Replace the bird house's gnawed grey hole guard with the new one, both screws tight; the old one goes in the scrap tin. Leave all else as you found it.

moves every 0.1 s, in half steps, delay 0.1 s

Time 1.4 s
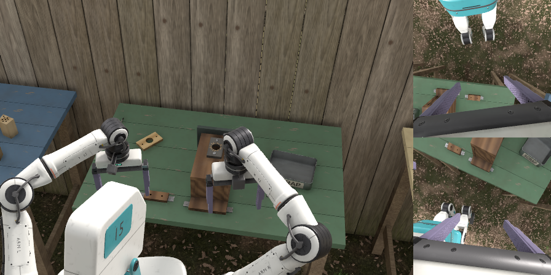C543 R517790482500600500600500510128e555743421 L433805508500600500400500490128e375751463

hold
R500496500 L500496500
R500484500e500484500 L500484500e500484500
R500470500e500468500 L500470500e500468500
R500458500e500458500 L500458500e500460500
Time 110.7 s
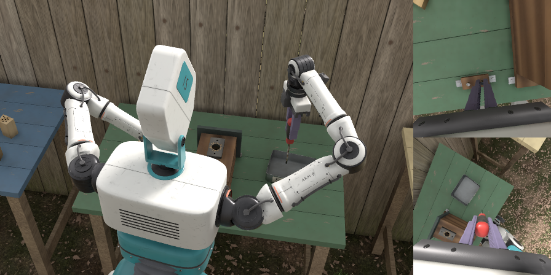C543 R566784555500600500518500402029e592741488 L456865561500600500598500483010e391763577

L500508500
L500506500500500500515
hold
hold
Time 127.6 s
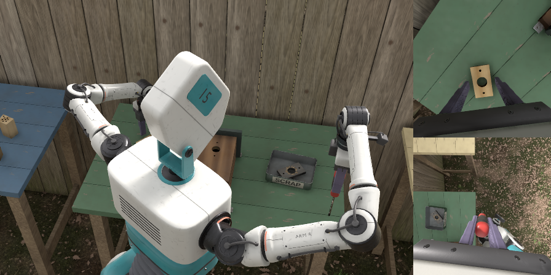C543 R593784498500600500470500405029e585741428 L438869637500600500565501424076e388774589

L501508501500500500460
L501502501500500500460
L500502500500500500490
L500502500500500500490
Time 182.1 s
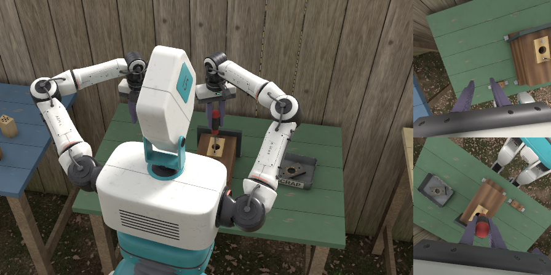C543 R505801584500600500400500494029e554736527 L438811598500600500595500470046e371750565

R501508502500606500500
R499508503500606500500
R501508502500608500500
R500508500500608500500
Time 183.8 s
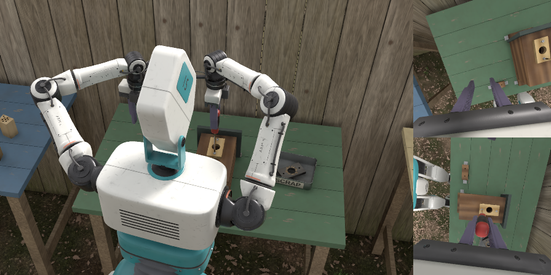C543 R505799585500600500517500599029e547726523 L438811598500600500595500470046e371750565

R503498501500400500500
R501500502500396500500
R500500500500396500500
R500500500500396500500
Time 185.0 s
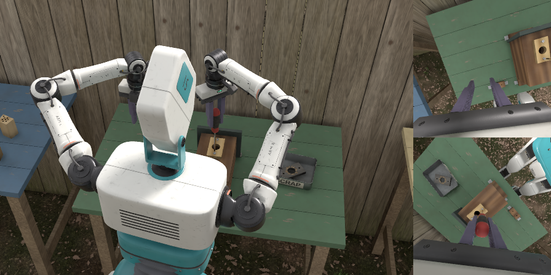C543 R505799585500600500424500435029e555740529 L438811598500600500595500470046e371750565

R500500500500396500500 L500500500
R500500500499396498500e501510504
R500500500499396498500
R497498499500394500500
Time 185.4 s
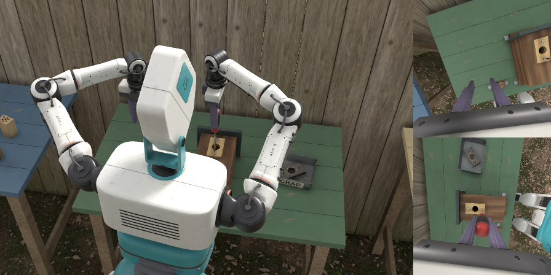C543 R505799585500600500494500400029e556743530 L438811598500600500595500470046e371750565

R499500498500394500500
R500500500500396500500
R500500500499396498500
R500500500499396498500
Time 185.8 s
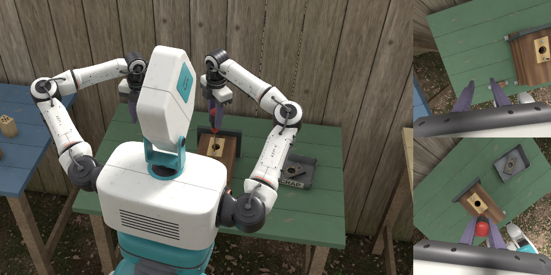C543 R505799585500600500568500426029e556746531 L438811598500600500595500470046e371750565

R500500500499396498500
R500502500500402500500e501506502
R500512500500440500500
R500520500500488500500
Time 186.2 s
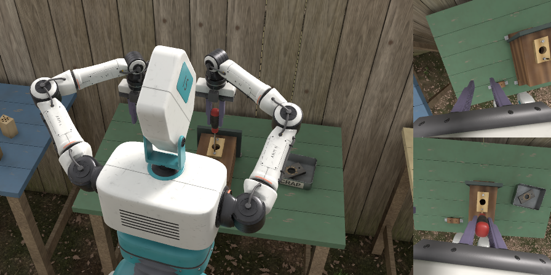C543 R505800585500600500599500483029e556748532 L438811598500600500595500470046e371750565

R500516500500544500500
R500508500500588500500
R500506500500606500500
R500506500501602502500
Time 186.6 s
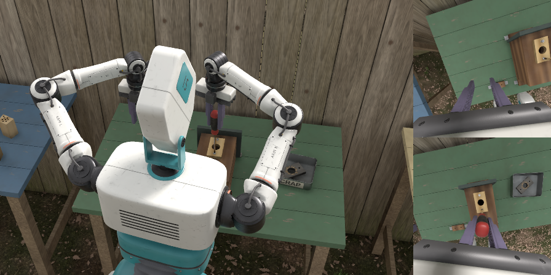C543 R505802585500600500576500435029e556748532 L438811598500600500595500470046e371750565

R500506500501564502500
R501506502498524501500
hold
R500506500500502500500
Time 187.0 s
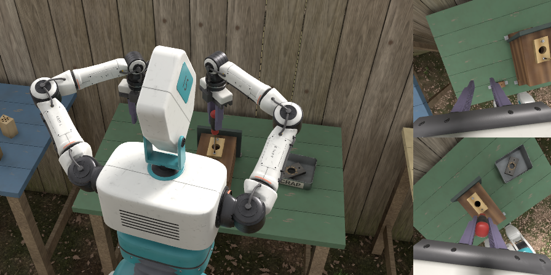C543 R505802585500600500555500416029e556747532 L438811598500600500595500470046e371750565

hold
hold
R500508500500504500500
R500512500500528500500
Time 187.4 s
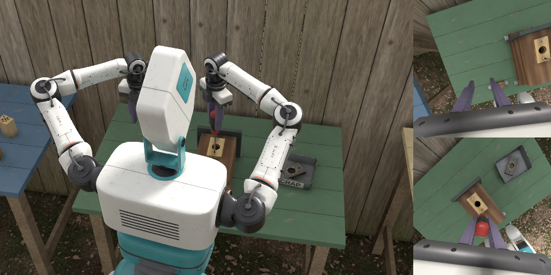C543 R505802585500600500554500416029e556747531 L438811598500600500595500470046e371750565

R500516500501554502500
R501518502499564503500
R501518502498566501500
R499520503498566501500
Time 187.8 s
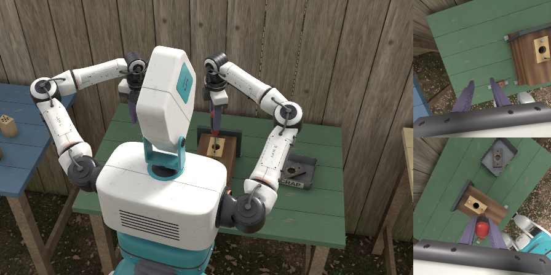C543 R505802584500600500513500401029e556746531 L438811598500600501595500470046e371750565

R500520500500566500500
R500520500501568502500
R501520502499566503500
R501518502499550503500
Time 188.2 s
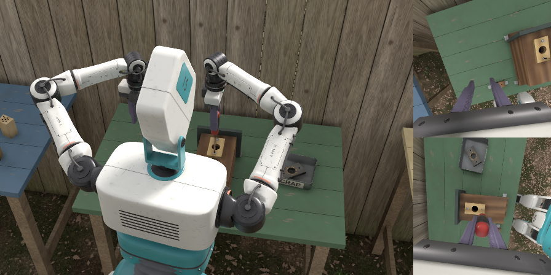C543 R505802584500600501466501406029e556744530 L438811598500600501595500470046e371750565

R501520502498534501500
R501520502498528501500
R501520502500528500500
R501500502500494500500
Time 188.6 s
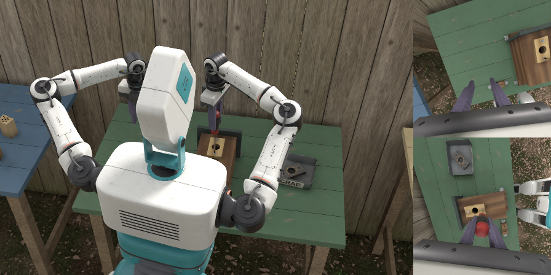C543 R504802585500600501449501414029e556744530 L438811598500600500595500470046e371750565

hold
hold
hold
hold
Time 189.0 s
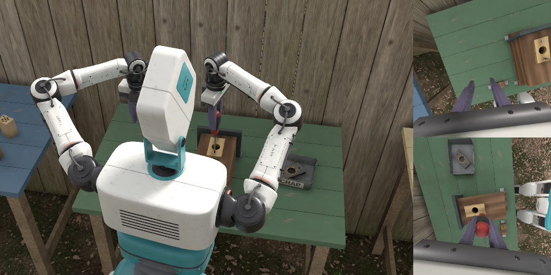C543 R505802585499600501455500411029e556744530 L438811598500600500595500470046e371750565

R501490502
R502480506
R506478534
R512484563
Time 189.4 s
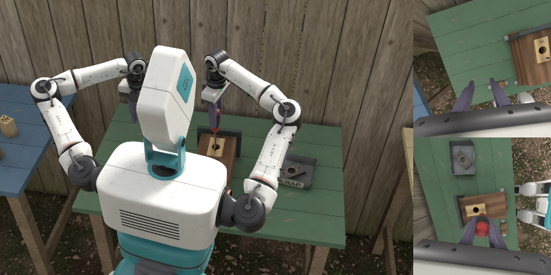C543 R505798588500600501455500411029e553743531 L438811598500600500595500470046e371750565

R513488580499500498500
R513490575499494498500
R508494544501460497500
R502498514502424499500
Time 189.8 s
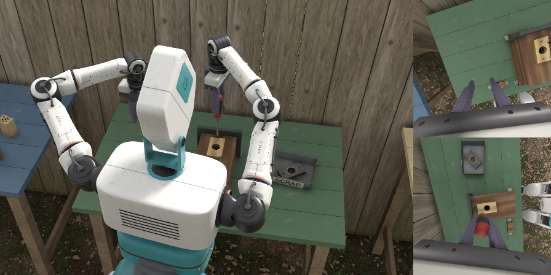C543 R508796602500600499460499408029e541745536 L438811598500600500595500470046e371750565

R503498501502408499500
R502500499500406500500
R500500500500404500500
R500500500500404500500
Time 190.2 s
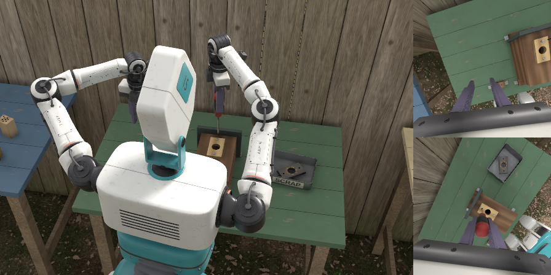C543 R508796602500600500528500404029e540746537 L438811598500600500595500470046e371750565

R500500500499406498500
R500500500499406498500
R498500501500406500500
R500500500500406500500
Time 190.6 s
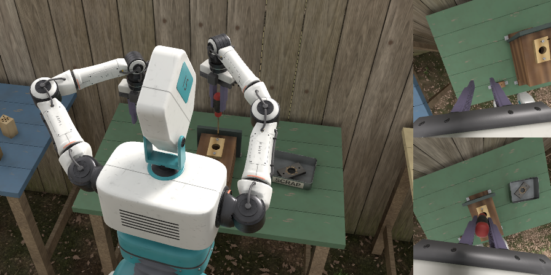C543 R508796602500600501589500455029e541748537 L438811598500600500595500470046e371750565

R500500500499404498500
R500500500499412498500
R500498500500446500500
hold
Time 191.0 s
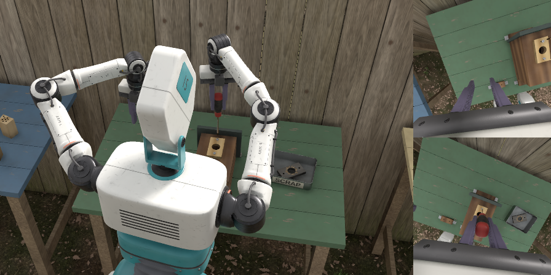C543 R508796602500600500599500513029e541748537 L438811598500600500595500470046e371750565

R500500500500496500500
hold
hold
R501510497
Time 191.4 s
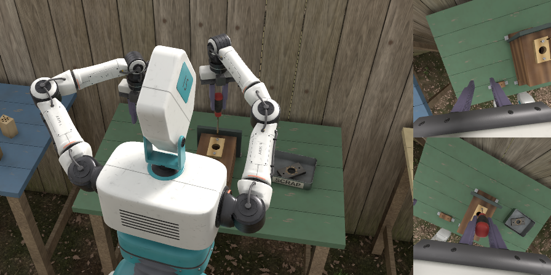C543 R508796602500600500599500514029e541748537 L438811598500600500595500470046e371750565

R500522494
R501526496
R500524500498508501500
R500514500498546501500
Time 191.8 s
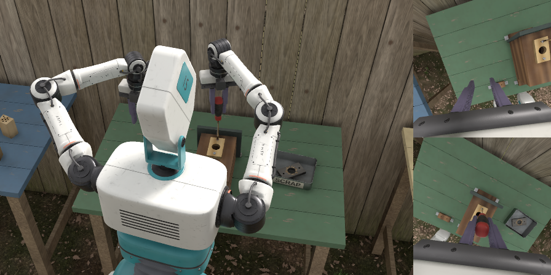C543 R508801602500600500599500512029e543751538 L438811598500600500595500470046e371750565

R500508500500588500500
R500508500500606500500e501494497
R501508502499610503500e503492495
R502508499500610500500
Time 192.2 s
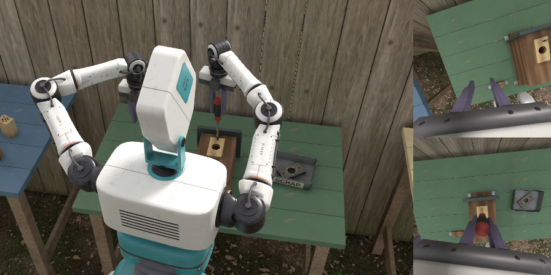C543 R508801602499600501582501442029e543749537 L438811598500600500595500470046e371750565

R500508500500610500500
R502508499498612501500
R503508501498612501500
R502508499498610501500
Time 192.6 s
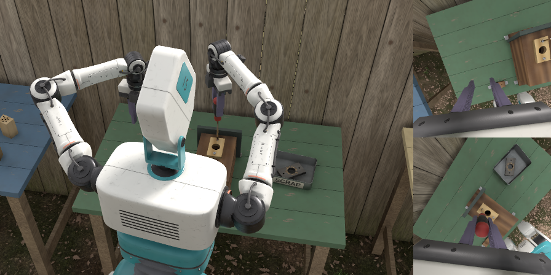C543 R508801602499600501512501401029e543748537 L438811598500600500595500470046e371750565

R502508499498610501500
R502508499498610501500
R501508497498612501500
R501508497498612501500
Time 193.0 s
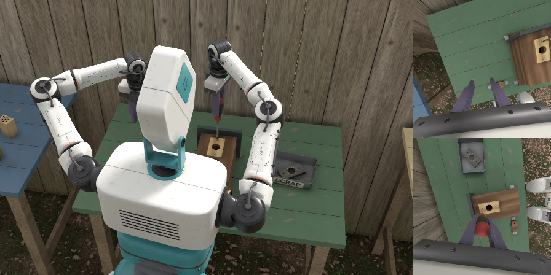C543 R508801602499600502434501425029e544747536 L438811598500600500595500470046e371750565

R501508497498610501500
R501508497496610501500
R501508497496610501500
R499508498496610501500e491490499
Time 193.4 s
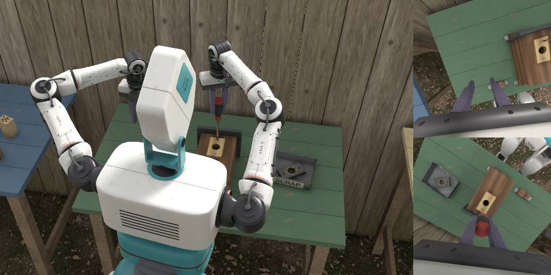C543 R508801602500600502400500499029e543745535 L438811598500600500595500470046e371750565

R499508496496610501500e491488497
R499508496496610501500
R499508496496610501500
R499508496496610501500
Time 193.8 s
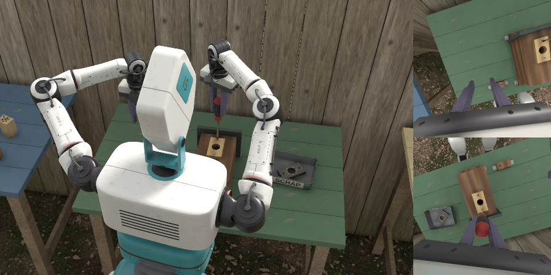C543 R508801602500600502432499573029e542742535 L438811598500600500595500470046e371750565

R499508496498610501500
R497508499499610503500
R497508499499602503500
R497508499498564501500
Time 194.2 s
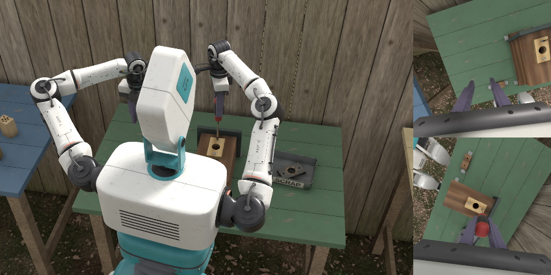C543 R508801602500600501506499600029e541741534 L438811598500600500595500470046e371750565

R497508499498524501500
hold
hold
R500494500
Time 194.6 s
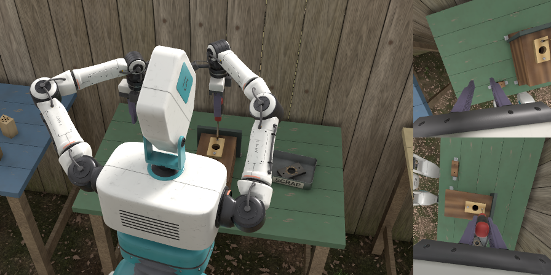C543 R508801602501600501517499599029e541740534 L438811598500600500595500470046e371750565

R500484500498492501500
R497484499498456501500
R497492499500416500500
R500498500500398500500
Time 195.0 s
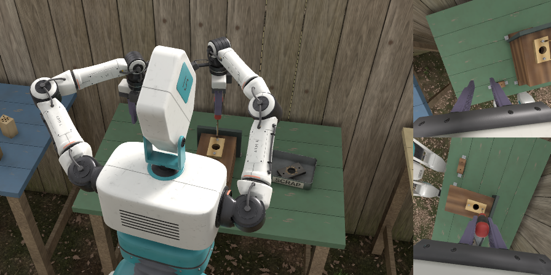C543 R508799602500600500483500599029e540741534 L438811598500600500595500470046e371750565

R503500501500396500500
R500500500500396500500
R500500500501396497500
R500500500501396497500
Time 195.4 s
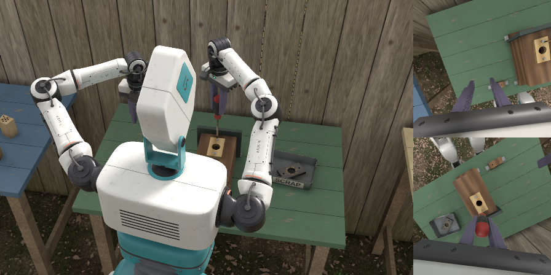C543 R508799602500600501418500557029e541743535 L438811598500600500595500470046e371750565

R500500500500396500500
R500500500498396501500
R500500500500396500500
R498500501499396498500
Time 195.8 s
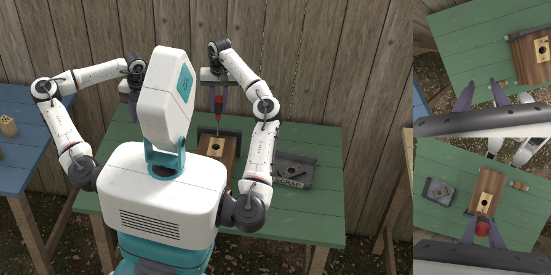C543 R508799602500600501402500481029e542745536 L438811598500600500595500470046e371750565

R500500500499396498500
R500500500500396500500
R500500500500396500500e502500499
R500498500500396500500
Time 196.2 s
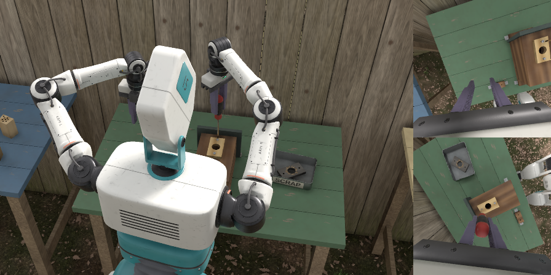C543 R508799602500600501445500416029e542746536 L438811598500600500595500470046e371750565

R498498501500396500500
R500500500499396498500
R500500500499394498500
R499500498500394500500
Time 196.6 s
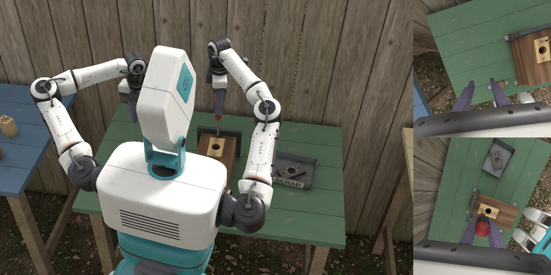C543 R508798602500600500512500401029e542747536 L438811598500600500595500470046e371750565

R499500498500396500500
R502500499499396498500
R500500500499396498500
R500500500499396498500
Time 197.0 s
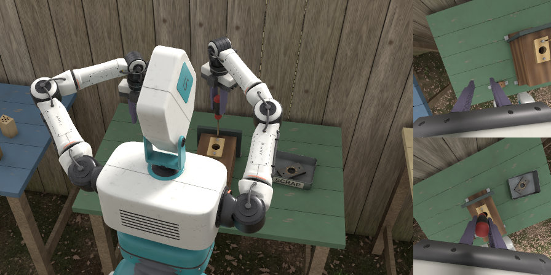C543 R508799602500600500585500448029e542749537 L438811598500600500595500470046e371750565

R500502500500402500500
R500512500500440500500
R500522500500488500500
R500516500500542500500
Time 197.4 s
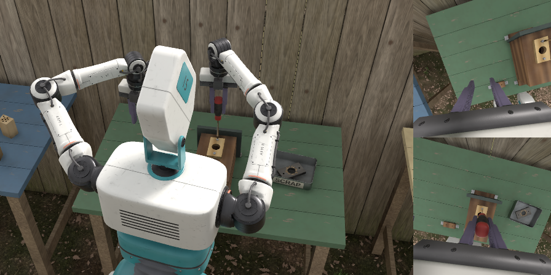C543 R508800602500600500600500491029e543750537 L438811598500600500595500470046e371750565

R500508500500584500500
R500508500500602500500
R503508501498606501500
R503508501498606501500e499492496
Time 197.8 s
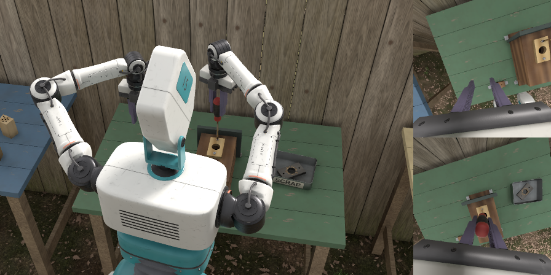C543 R508801602500600501576501435029e543750537 L438811598500600500595500470046e371750565

R502508499500606500500
R502508499500606500500
R502508499498608501500
R502508499498608501500
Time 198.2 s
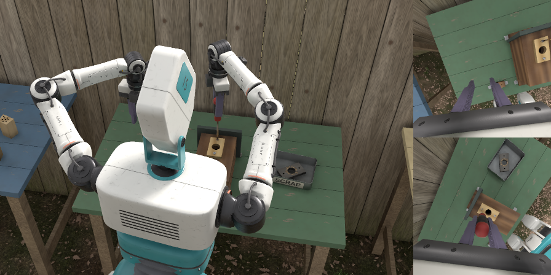C543 R508801602499600501497501400029e544748536 L438811598500600500595500470046e371750565

R502508499498606501500
R502508499498606501500
R501508497498606501500
R501508497498606501500
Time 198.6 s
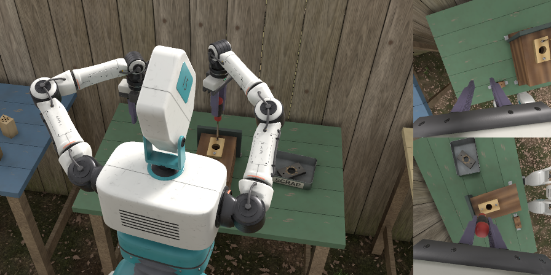C543 R508801602499600502426501432029e544746536 L438811598500600500595500470046e371750565

R501508497498608501500
R501508497496608501500
R501508497496606501500
R499508498496606501500
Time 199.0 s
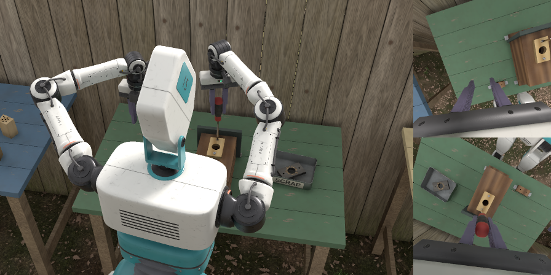C543 R508801602500600502400500506029e543745535 L438811598500600500595500470046e371750565

R499508496498606501500e493490498
R499508496498606501500e492488496
R499508498497606503500e493492498
R499508498497606503500
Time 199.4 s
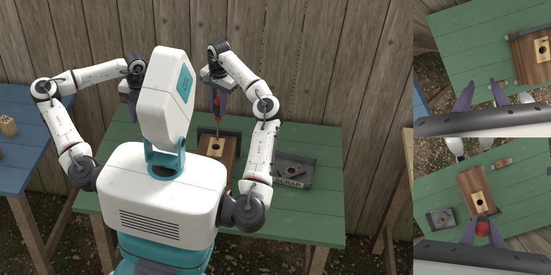C543 R508801602500600502435499576029e542742535 L438811598500600500595500470046e371750565

R499508498498606501500
R497508497498606501500
R497506499499600503500
R499506498499562503500
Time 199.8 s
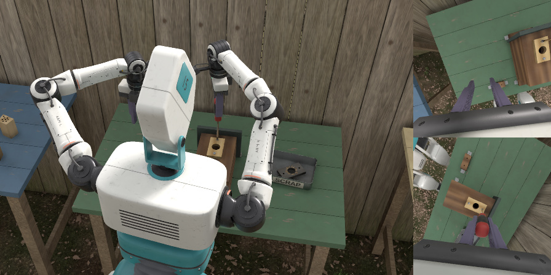C543 R508801602501600501507499600029e541741534 L438811598500600500595500470046e371750565

R499506498498522501500
hold
R498506501498502501500
hold
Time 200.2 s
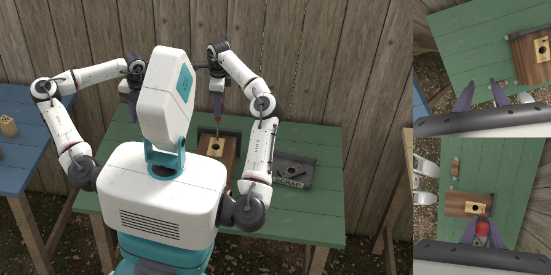C543 R508801602501600501516499599029e540740534 L438811598500600500595500470046e371750565

hold
R499494498
R499484498498494501500
R499482498498456501500
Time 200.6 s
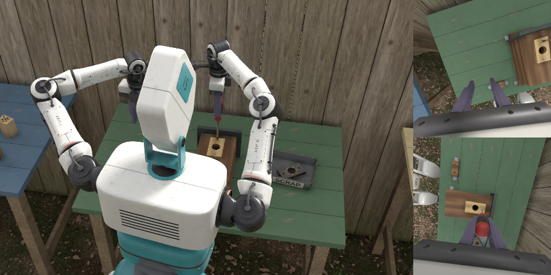C543 R508800602501600500514500599029e540740534 L438811598500600500595500470046e371750565

R500492500500416500500
R500500500500400500500
R500500500500396500500
R500500500500396500500
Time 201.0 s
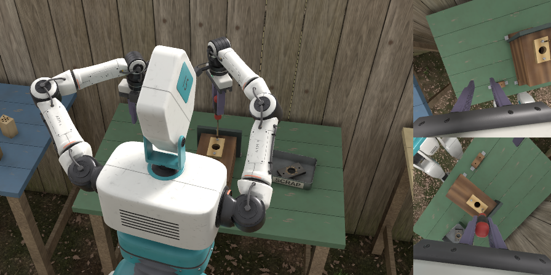C543 R508799602500600500446500584029e541742535 L438811598500600500595500470046e371750565

R500500500500396500500
R500500500500396500500
R500500500502396499500
R500500500502396499500
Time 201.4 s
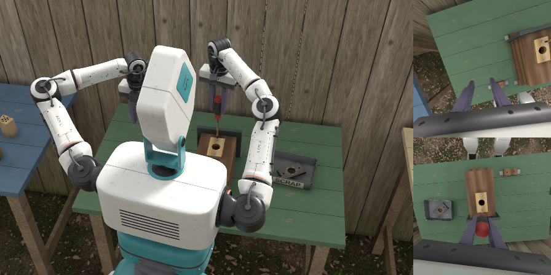C543 R508799602500600501402500521029e542744535 L438811598500600500595500470046e371750565

R500500500499396498500
R501500502499396498500
R498500501500396500500
R500500500500396500500
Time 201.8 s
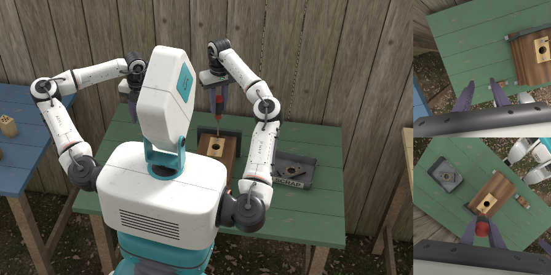C543 R508799602500600501417500444029e543746536 L438811598500600500595500470046e371750565

R500500500499394498500
R500498500499394498500
R499498498499396498500
R500500500500396500500
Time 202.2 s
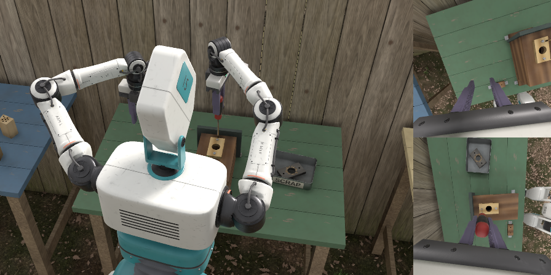C543 R508798602500600501482501402029e543747536 L438811598500600500595500470046e371750565

R500500500500396500500
R500500500499396498500
R500500500499396498500
R499500498499396498500
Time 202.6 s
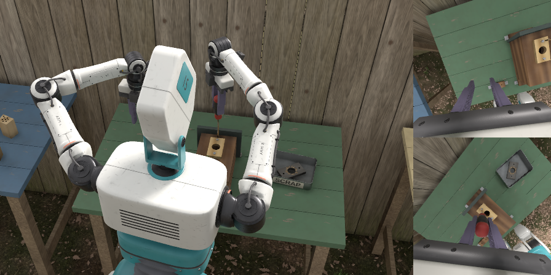C543 R508799602500600500558501419029e543749537 L438811598500600500595500470046e371750565

R500500500499396498500
R500500500500396500500e498496501
R500502500500402500500
R500512500499440498500
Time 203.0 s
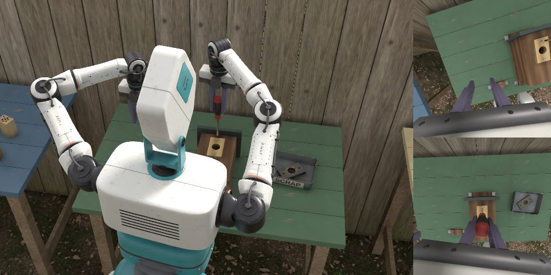C543 R508799602500600500597500474029e542749537 L438811598500600500595500470046e371750565

R500522500499486498500
R500518500500540500500
R502508499501584502500
R500508500500602500500
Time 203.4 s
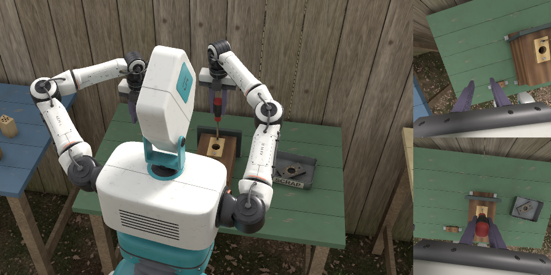C543 R508801602500600501592501461029e544749537 L438811598500600500595500470046e371750565

R501508502498606501500
R503508501498608501500
R502508499500608500500
R502508499500606500500
